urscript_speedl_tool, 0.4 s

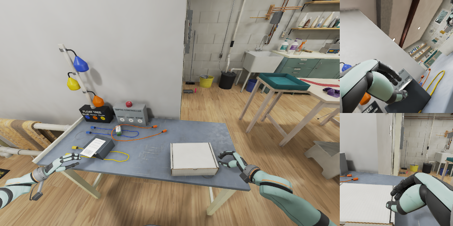R 235 505 279, -63 70 34, 32 -17 93, 13, tips 13 27 105, 17 52 105, 4 52 105. L -487 560 306, 59 59 55, -43 81 -41, 22, tips 13 -22 105, 18 -57 105, 4 -57 106. Base. Camera 646, -1 62 78, 100 1 0

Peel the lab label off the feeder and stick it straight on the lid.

speedl(in_tool([0.004, -0.001, 0.003, 0.00, 0.00, 0.00]), a=5) # right
rq_move(212) # right
set_thumb([0.000, 0.000, 0.000]) # right
set_index([0.000, 0.000, 0.000]) # right
set_middle([0.000, 0.000, 0.000]) # right
speedl(in_tool([-0.002, 0.003, -0.001, 0.00, 0.00, 0.00]), a=5) # left
rq_move(186) # left
set_thumb([0.000, 0.000, 0.000]) # left
set_index([0.000, 0.000, 0.000]) # left
set_middle([0.000, 0.000, 0.000]) # left
set_base([0.000, -0.001, 0.001])
